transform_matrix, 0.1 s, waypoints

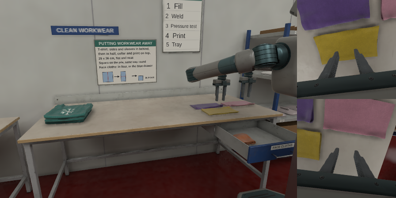R 600 -127 914, 2 0 -100, 1 -100 0, 49. L 574 131 907, -1 1 -100, 0 -100 -1, 49. Base. Camera -725 997 1285, 95 -19 -24, -20 -98 -2
right matrix: 1.000 0.006 0.020 0.600 0.006 -1.000 0.004 -0.127 0.020 -0.004 -1.000 0.914; gripper: 0.049
left matrix: 1.000 0.000 -0.006 0.574 0.000 -1.000 0.006 0.131 -0.006 -0.006 -1.000 0.907; gripper: 0.049
base: 0.000 0.000 0.000

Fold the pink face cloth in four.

right matrix: 0.997 0.007 0.078 0.691 0.005 -0.999 0.033 -0.148 0.078 -0.032 -0.996 0.900
left matrix: 1.000 -0.002 -0.005 0.574 -0.002 -1.000 0.002 0.132 -0.005 -0.002 -1.000 0.906
